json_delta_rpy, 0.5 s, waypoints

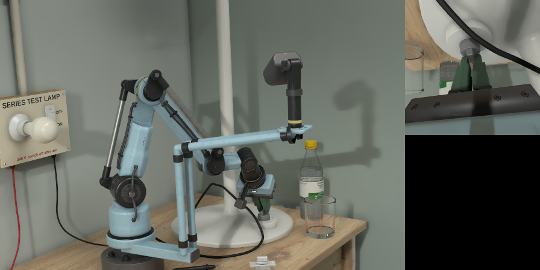R 367 -204 79, 61 6 -79, -9 100 0, 10. Camera -1236 -902 631, 86 47 -19, 47 -88 -5

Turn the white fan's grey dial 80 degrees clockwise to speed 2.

{"arm": {"position": {"x": -1.6, "y": 2.1, "z": 0.0}, "rotation": {"roll": 0.0, "pitch": 0.0, "yaw": -4.5}, "grip": 0.24}}
